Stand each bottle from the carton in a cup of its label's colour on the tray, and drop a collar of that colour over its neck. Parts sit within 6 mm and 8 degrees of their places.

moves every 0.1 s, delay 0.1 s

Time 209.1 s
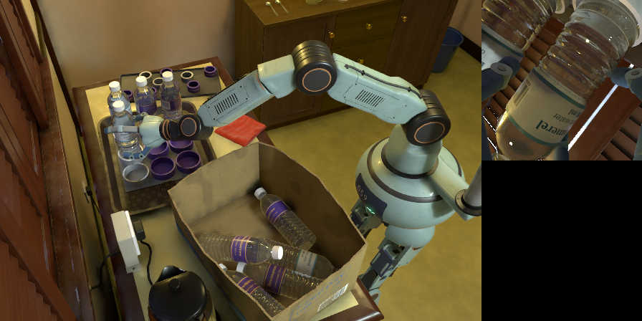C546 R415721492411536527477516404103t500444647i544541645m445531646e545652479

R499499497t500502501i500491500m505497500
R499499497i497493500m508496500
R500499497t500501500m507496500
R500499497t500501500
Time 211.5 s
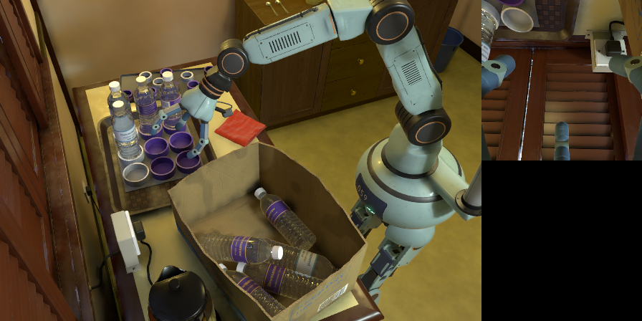C546 R461688454443580478495470405106t500439646i553531646m447531647e580617478

R534492456494500483500
R534497456495500483500
R532501457495500483500
R532506455495501482500
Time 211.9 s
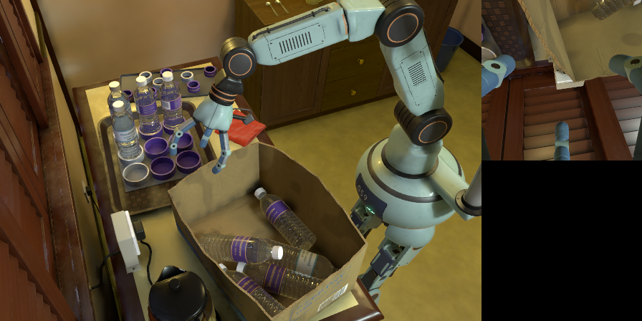C546 R474686438462588473487466407106t500439646i553531646m447531647e583615474

R532510455495501481500
R530514456496501482500
R529517457496502482500
R528522458496502481500
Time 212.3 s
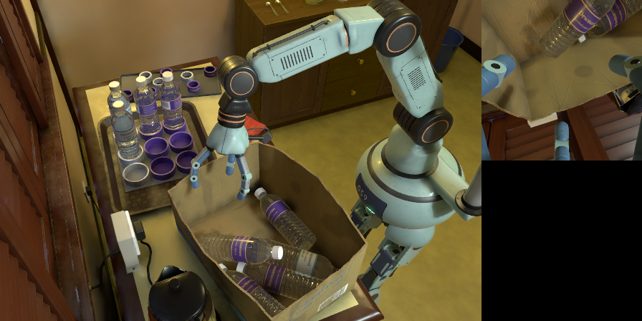C546 R491691417488594468473466410106t500439646i553531646m447531647e580618468

R526526460496502481500
R521529466496502482500
R515529474497502484500
R508520485498501490500
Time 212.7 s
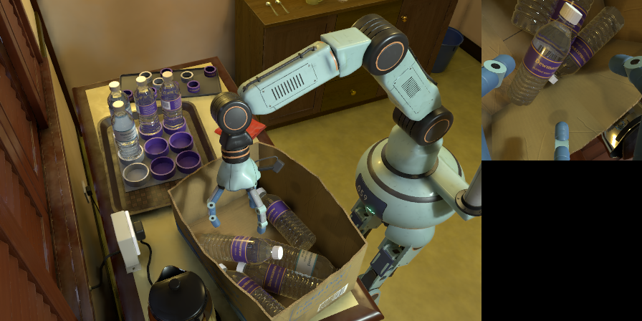C546 R502703401513592464461471413106t500439646i553531646m447531647e573625461

R503509494
hold
hold
R492512502499501500500
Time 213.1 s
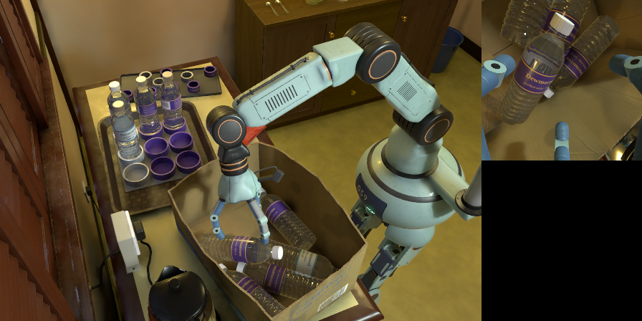C546 R504706398518591463459473413106t500439646i553531646m447531647e569628458

R484525504499501499500
R483533504
R486536502
R492535499
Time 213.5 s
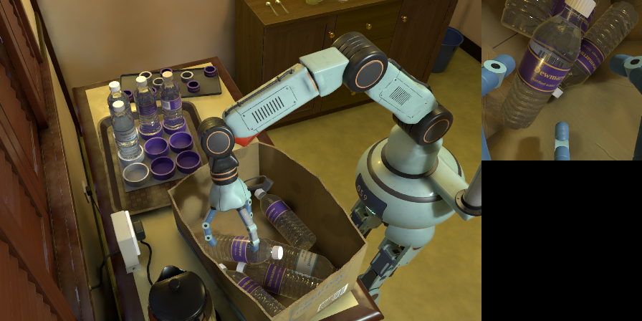C546 R498717400519590462458472414106t500439646i553531646m447531647e564634458

R497532497
R498528497
R499523497
R500513498
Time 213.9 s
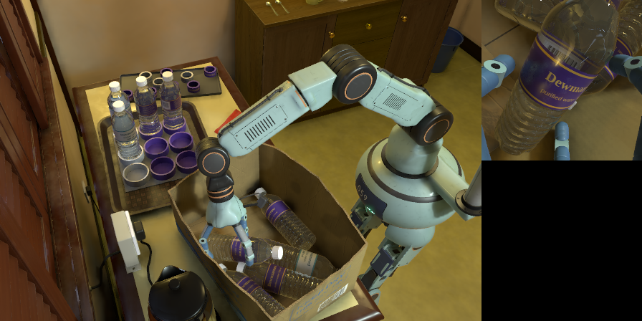C546 R496731399519590462458472414106t500439646i553531646m447531647e559640456

hold
R500500500
hold
Rt500512500i491494500m509495500
Rt500526501i486492500m514492500
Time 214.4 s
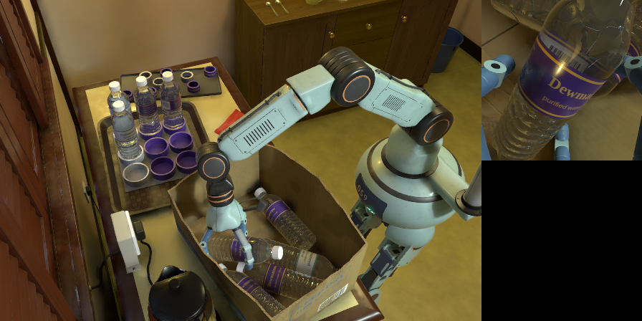C546 R496733398518591462458472414106t500439646i553531646m447531647e558641455

Rt500517504
Rt500518502
Rt500518501i495496500m505497500
Rt500523499i494494500m506495500
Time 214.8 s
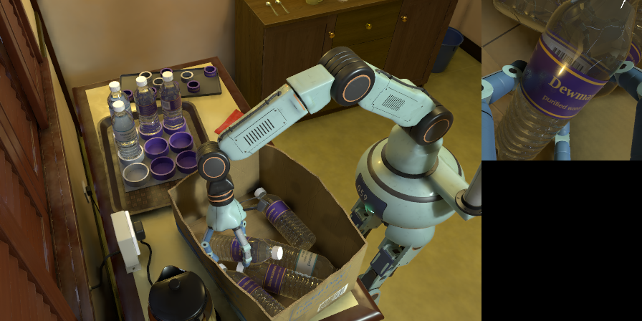C546 R496733399519591462458472414079t500454650i541525647m459525647e558641455

Ri492491500m508492499
R499500498499500500500i491488499m510489498
Ri490484498m512486497
Rt500520497i489481497m513484497
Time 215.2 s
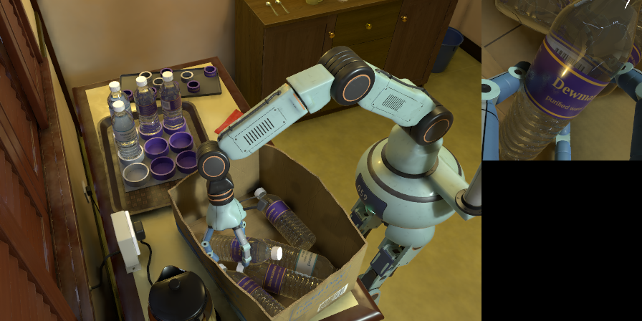C546 R496733399519590462458472414076t500457652i540526647m459525647e558641455

R500500497500500500500
hold
hold
R500490499499501500500
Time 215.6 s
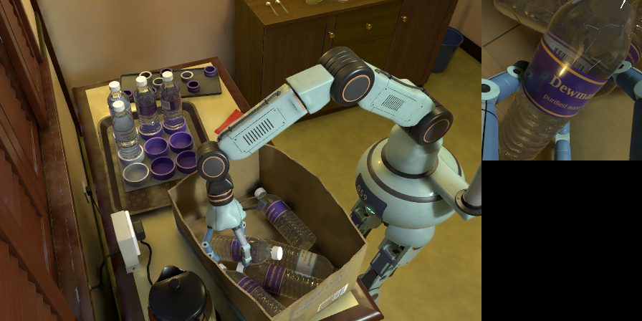C546 R496733399519590462458472414075t500456652i540524647m461524647e558641455

R500479500499503501500
R500469502499505502500i499499499m500498500
R499463505499507502500i498498499m499497500
R496459507498510502500i497496498m500495499
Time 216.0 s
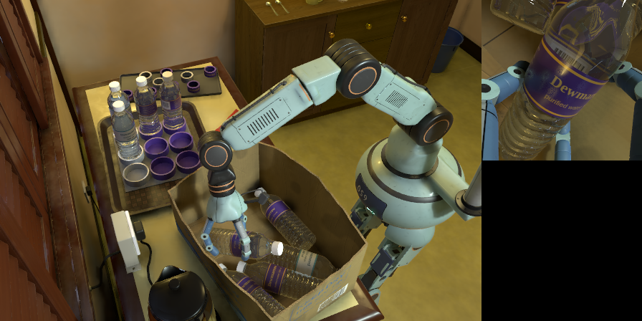C546 R496726399516590460454471416075t500456652i540524647m461525647e561637457

R494458508497512503500i496488497m502489498
R493462508497514503500i497482497m504483497
R493468507497513503500i495479497m505479496
R495480505498508502500
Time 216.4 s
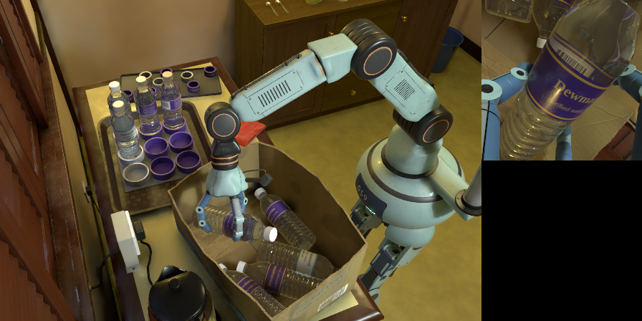C546 R493707402503588453440465428075t500459652i539527646m459526646e568628462

hold
R500499500500501500500
hold
hold
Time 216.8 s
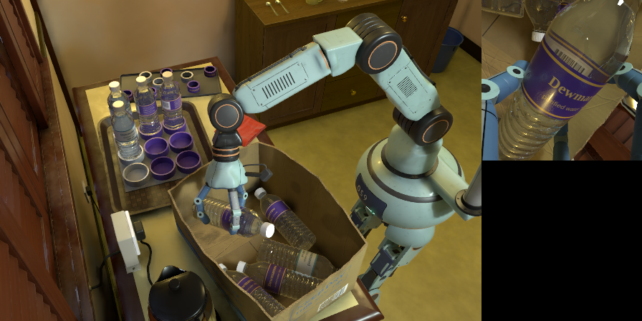C546 R492704402500588452437463432075t500455652i539524646m459522646e571625463

hold
R500499501
hold
R500499502
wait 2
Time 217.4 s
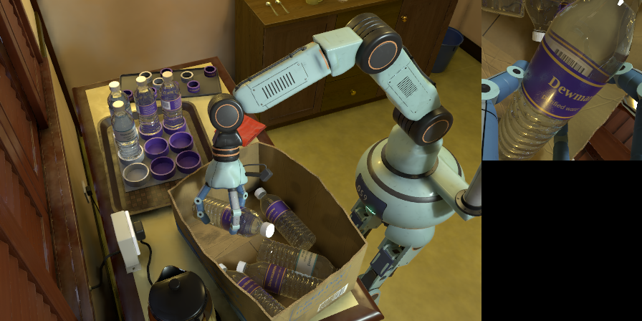C546 R492704403500588452437463432075t500455652i539524646m459522646e571625463

R501499500
hold
R498494502500503501500
R495485505499509502500
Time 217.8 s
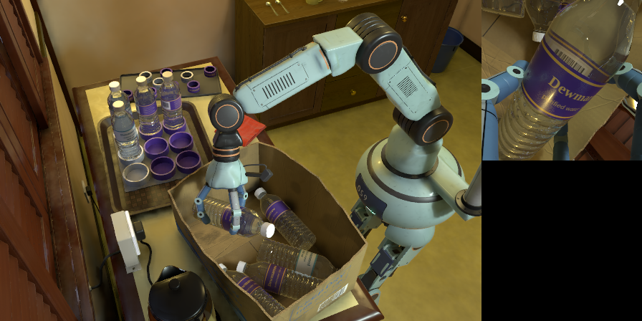C546 R492705403500588452437463432075t500455652i539524646m459522646e571625463

R493477508498514504500
R491474509497516505500
R490474510496517505500
R490473511496518505500
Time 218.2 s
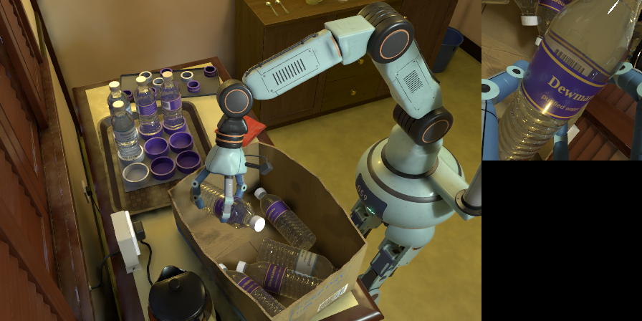C546 R488695406484585450426456448075t500455652i539524646m459522646e576621466

R490474511496518505500
R489476512495518505500
R489479514495518505500
R488480515495518505500
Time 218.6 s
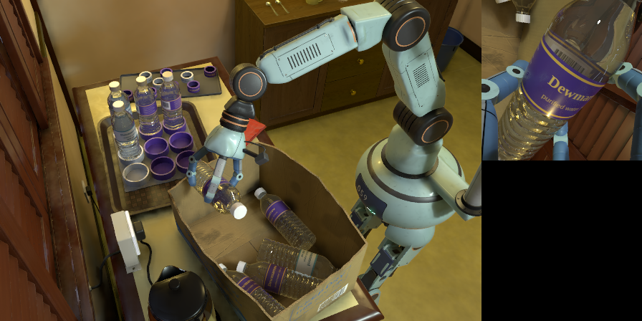C546 R482685411464580451419447473075t500455652i539524646m459522646e584615470

R487482516495518505500
R486485518495517505500
R485489519494517505500
R485491521494518505500
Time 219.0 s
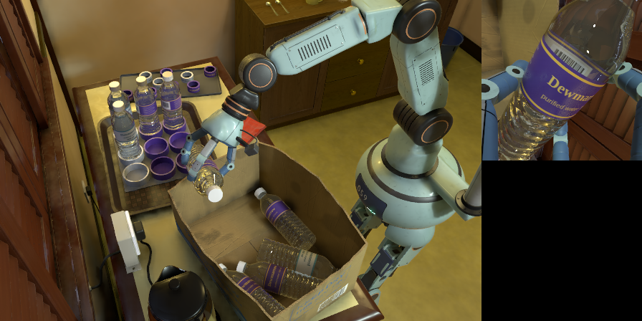C546 R475678418446572457420440500075t500454652i538524646m459522646e590612472

R485494522494517505500
R485497522493517505500
R484499524493517505500
R483501526493517506500
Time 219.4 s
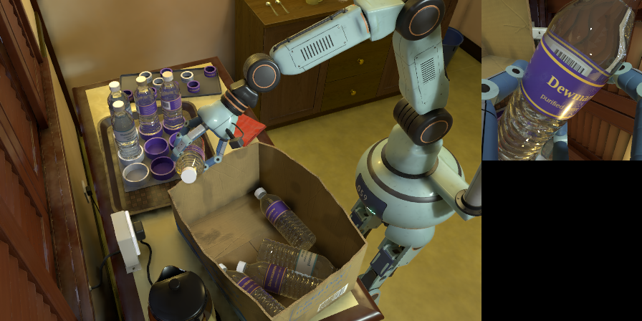C546 R468676428431563466428436527075t500454652i538524645m459521645e592611474

R483503526492516506500
R483505528491516506500
R483507529491516506500
R483509530491515506500
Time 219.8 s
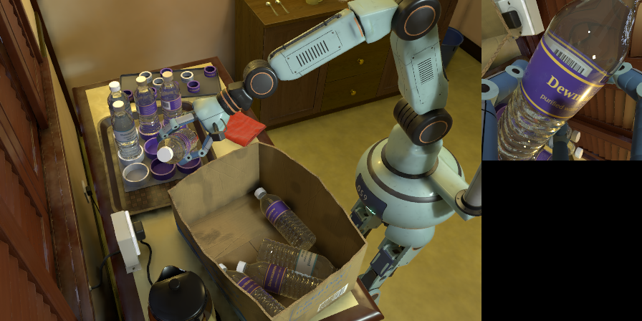C546 R460677438420554475441435548075t500454652i538524645m459521645e590612475

R484510532491515506500
R484510534490514507500
R485512534489513508500
R485512534488513508500
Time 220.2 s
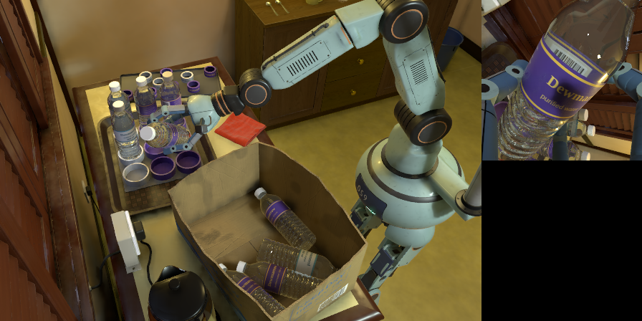C546 R452681452411543487461439569075t500454652i538524645m458521645e585614475

R485514536488513508500
R485514536488513508500
R486514535488512508500
R488515535487512509500
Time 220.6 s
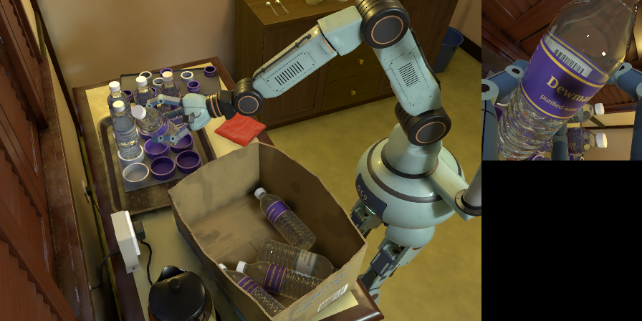C546 R444687469404529499485452586075t500454652i538524645m458521645e577618477

R489516534487511509500
R490518534487511509500
R490519532488511510500
R492520529488511510500
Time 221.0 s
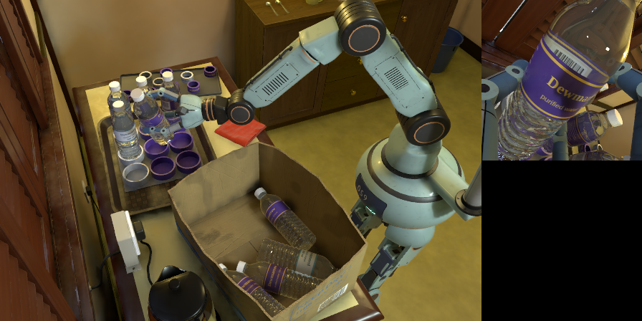C546 R439695485402516511505469595075t500454652i538524645m458521645e568625480

R495520525488510509500
R497519519489509509500
R498518515491509508500
R498516511493507507500
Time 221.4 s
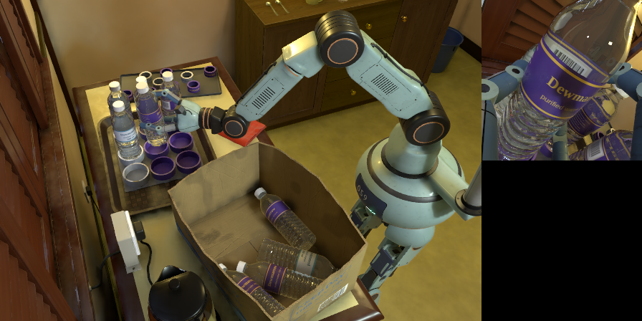C546 R437704495403506523522488597075t500454652i538524645m458521645e558634481

R500511506495505504500
hold
hold
R500498500
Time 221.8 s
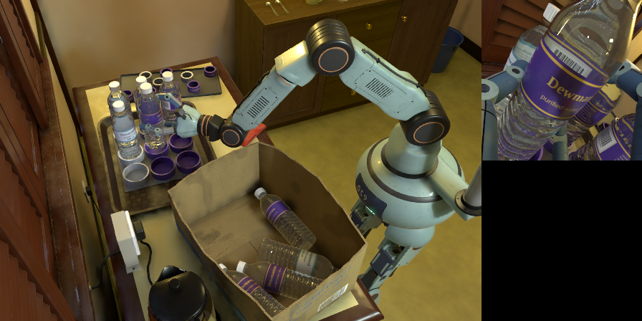C546 R437708498404503528528495596075t500454652i538524645m458521645e553639481

hold
R498504505500500501500
R494511514
R493519517
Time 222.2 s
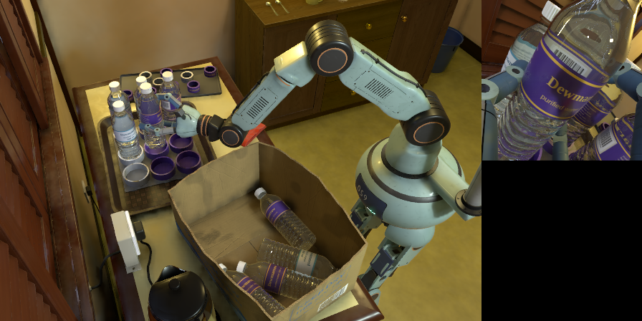C546 R436709499404502528528495596075t500454652i538524645m458521645e553640481

R496524512
R498524505
R500521501
R501515500
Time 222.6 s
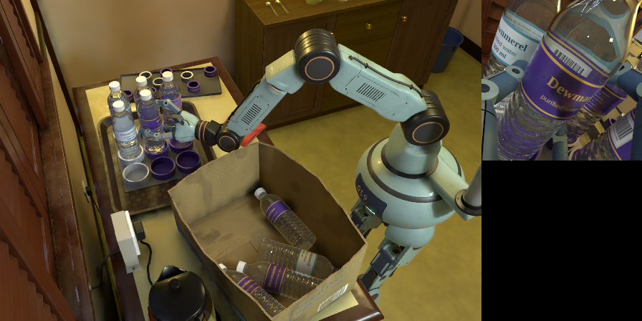C546 R434719504404502528528495596075t500454652i538524645m458521645e547647484

hold
hold
hold
R500499500
R500500500t500517498i501499501m502501501
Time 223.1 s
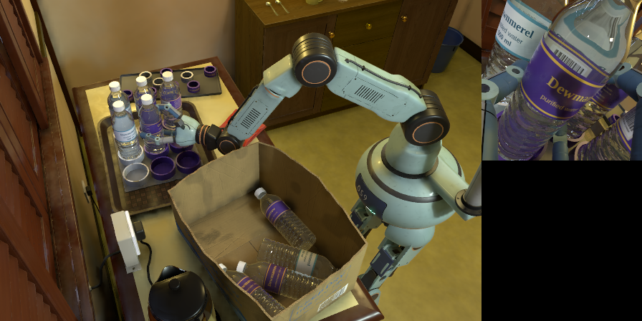C546 R434722503404502528528495596075t500454652i538524645m458521645e546650484

Rt500506499i500500501m501500500
R501499501t500498500i501500500m499500500
Rt500494499i503498499m497498499
Rt500493499i505499499m496499499
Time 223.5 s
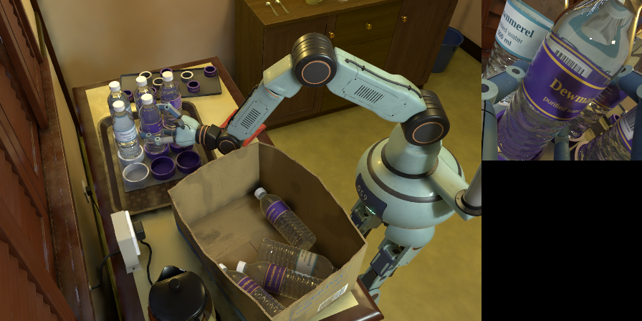C546 R434722504404502528528495596079t500453652i538527646m457524646e546650484

Rt500482494i517506500m486507500
Rt500478493i528512500m476515500
Rt500488496i522510500m484512501
Rt500500499i507503500m496505500
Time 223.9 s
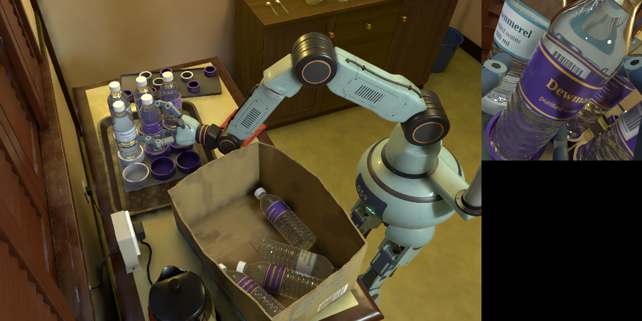C546 R434722504404502528528495596118t500434646i558534647m440533647e546650484

Rt500506501i495497500m506498500
Rt500505500i490494500m509495500
Rt500503500i492495500m508495500
hold
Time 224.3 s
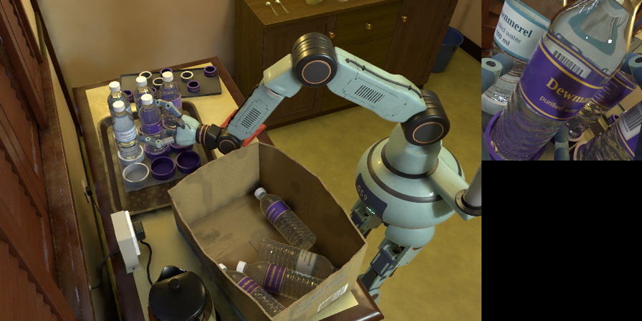C546 R434722504404502528528495596114t500438646i558533646m442533646e546650484

hold
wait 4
R500499501
R500498501
R500498501
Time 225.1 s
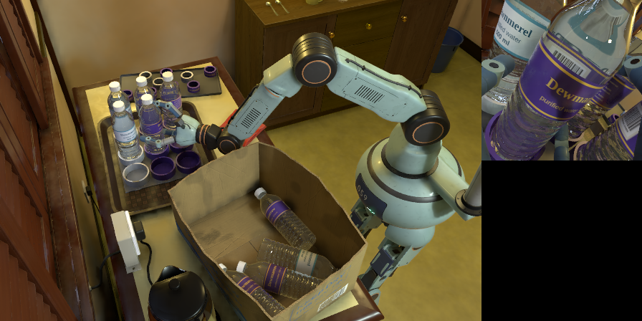C546 R434722504404502528528495596105t500439646i553530646m447530646e546650484

R500498501
R500498501
R501498501
R501498501
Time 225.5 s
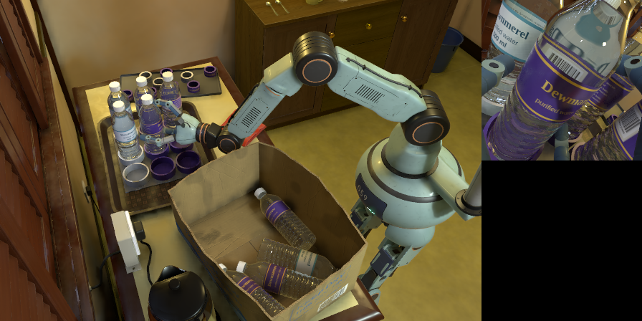C546 R434721504404502528528495596105t500439646i553530646m447530646e546649484

hold
hold
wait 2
R500499500
hold
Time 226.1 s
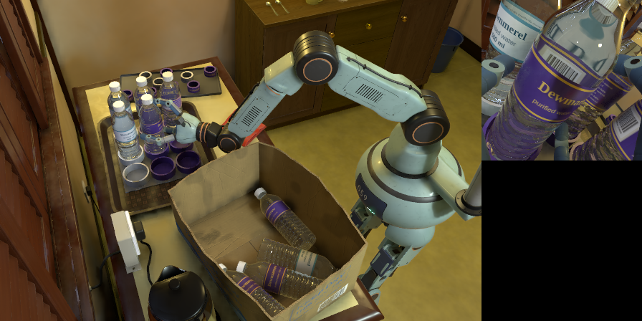C546 R434721505404502528528495596105t500439646i553530646m447530646e546649484

hold
hold
R513491495497499498500t500501501i495498501m504498501
R527481490494498496500t500510501i484491500m515491500
R536474488491497493500t500503500i494497500m506497500
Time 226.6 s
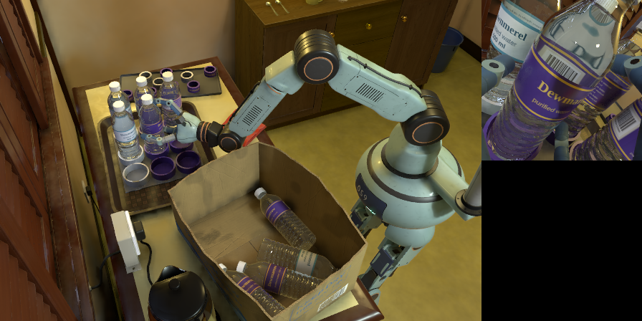C546 R436719504404503528528497596104t500439646i552530646m448530647e548646484

R537473488489496490500t500513499i484490498m517490498
R534474487487495488500t500497500i507504500m494504500
R530476486487495487500t500497500
R527478485487496486500
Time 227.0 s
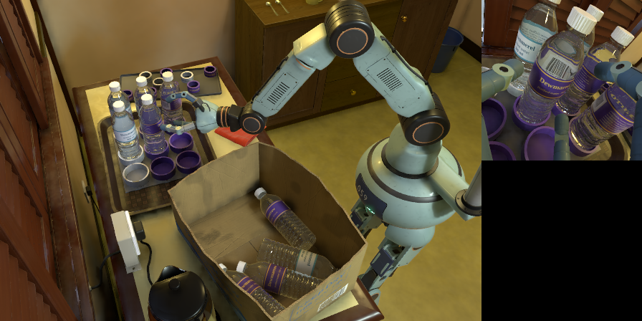C546 R452708498404520520522509597078t500449647i539523646m461522646e565626483

R525479484487497486500
R525479482488497486500
R526479480488498486500
R526479479488499485500
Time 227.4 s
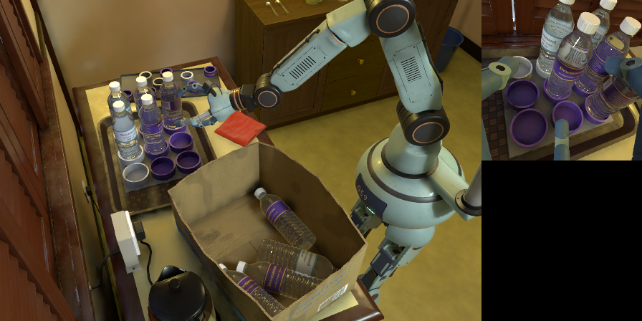C546 R463699491410542509520522595098t500443647i550529647m451528647e584614483

R525481477489499485500m499500500
R520485479491500488500
R516488482493501490500
R514490484495501491500
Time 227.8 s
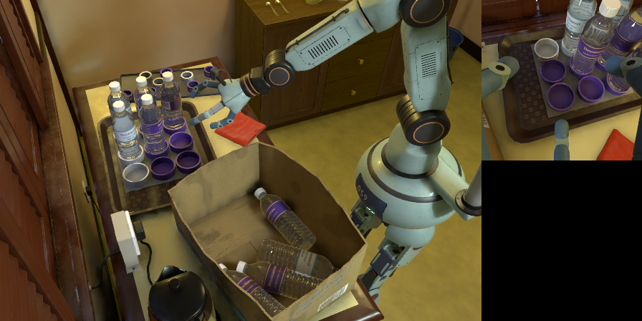C546 R474692482420560500525533591098t500443647i550529647m450528647e599608482

R517489481495502490500
R523487475493503487500
R527486469492504485500
R529489465493505484500
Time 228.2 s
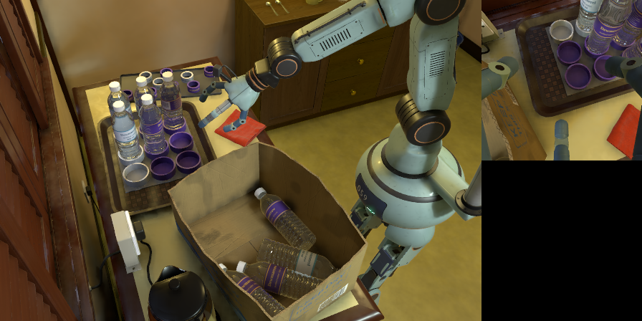C546 R483687473431572497533536587098t500443647i550529647m450528647e606606481

R530493464494505483500
R529499464494506483500
R529505464494506483500
R528512465495506483500
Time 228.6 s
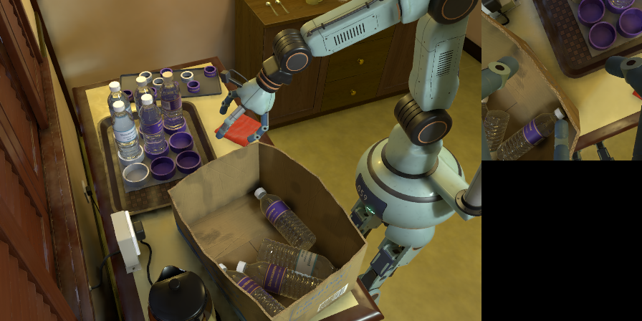C546 R496684458449586495549534580098t500443647i550529647m450528647e610605480

R526517467495507483500
R525522469496508483500
R524526473497508483500
R521533478498508483500
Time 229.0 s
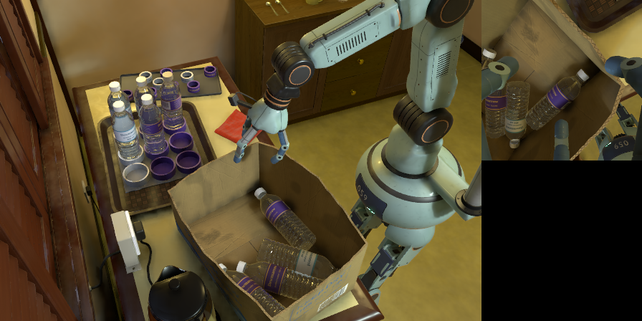C546 R509691444471595494565525572098t500443647i550529647m450528647e606606477

R518536484498508483500
R517539488498508483500
R515539491499508485500
R514538494499508486500
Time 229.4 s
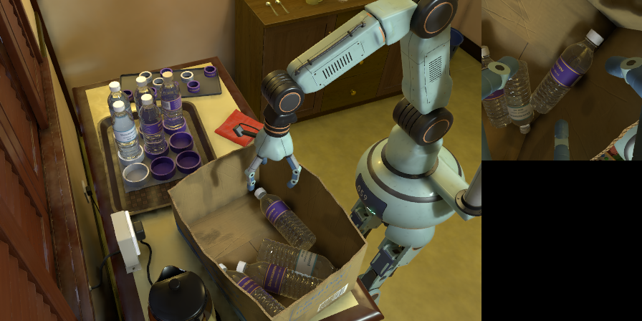C546 R518707436495600493578508562098t500443647i550529647m450528647e596610472

R511529496499506489500
R506515498
R502504500500501499500
hold
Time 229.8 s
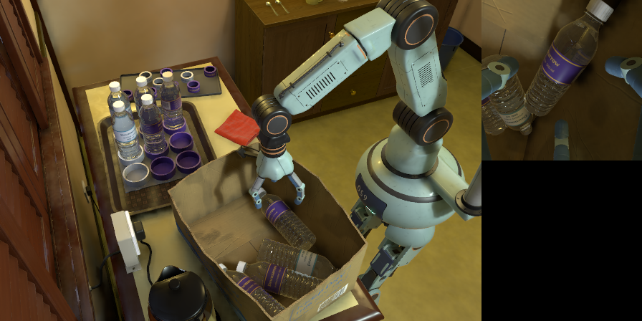C546 R523719434510599493583496555098t500443647i550529647m450528647e588614469

hold
R506508489
R513516479
R512523481499499500500
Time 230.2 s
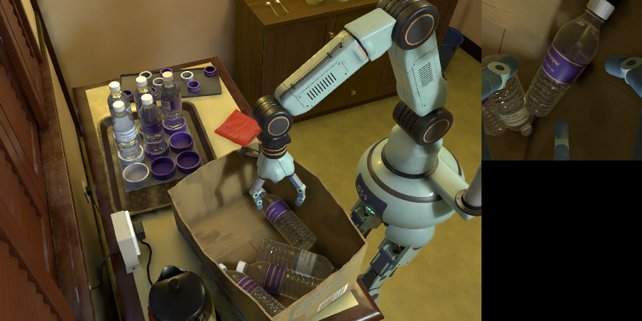C546 R524720434510599493584496555098t500443647i550529647m450528647e588614468

R506526488
R496518492
R489507491
R486503490
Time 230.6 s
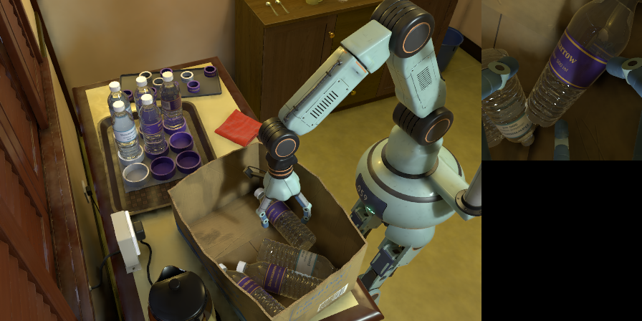C546 R527730426510599492583496556099t500443647i550531646m450528647e584617464

R486504490i499495501
R492504495
R501505501i497492501
R510507507i497491501
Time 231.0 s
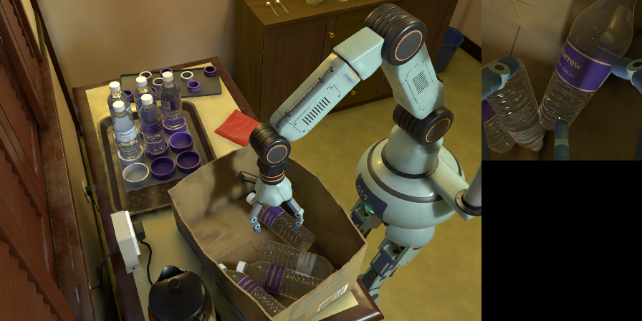C546 R523730423510599493583495555101t500443647i551534646m450528647e581619462

R515509510i497490501
R511507507
Ri497495501
Ri498498501m502503501
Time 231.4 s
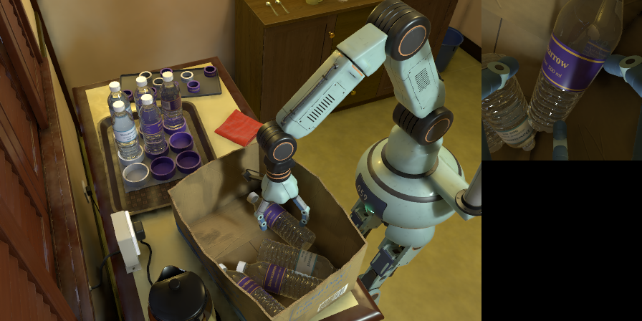C546 R527732426510599492583496555098t500443647i550526647m448526646e583617464

Ri500502500
R500501500i501504500
R502505501i501504499
R503511502m502498500
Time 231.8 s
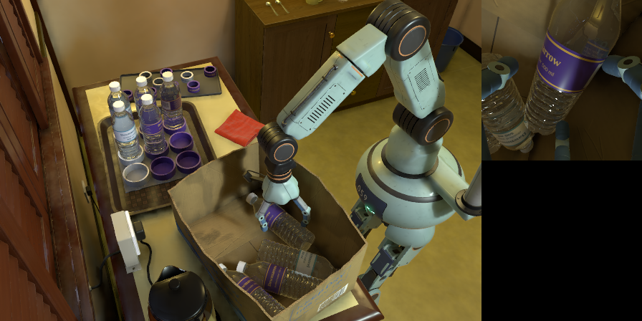C546 R527733426510599492583496556098t500443647i549526647m449530647e583618463

R502515502
R500514500m502495500
R499514499
R498514499501501501500m503493501
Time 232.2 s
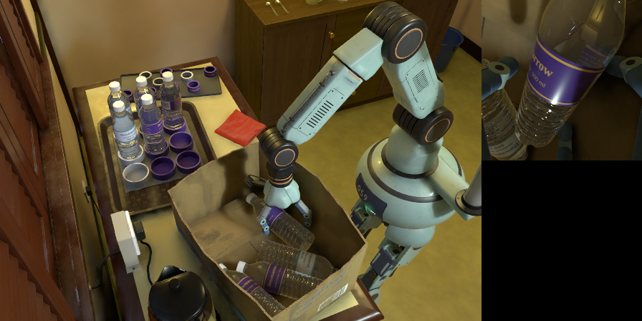C546 R529739427511599491583496556100t500443647i549527646m449535645e581619463

Ri501502500m504491502
R499508499
Rm504490503
Ri501503501m502490502
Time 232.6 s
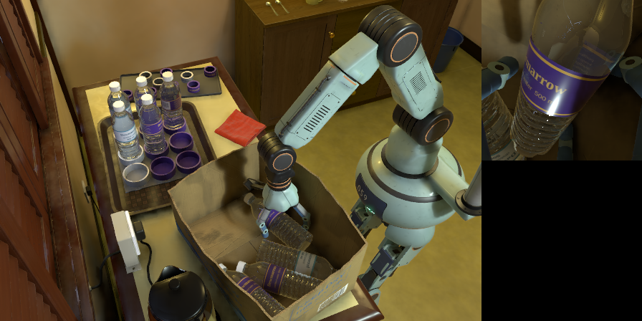C546 R528741427511599492582495556099t500443647i550527646m452534646e579620462

Rt500510500i491497500m506490501
Rt500524500i483492500m512483499
Rt500517503
Rt500517503
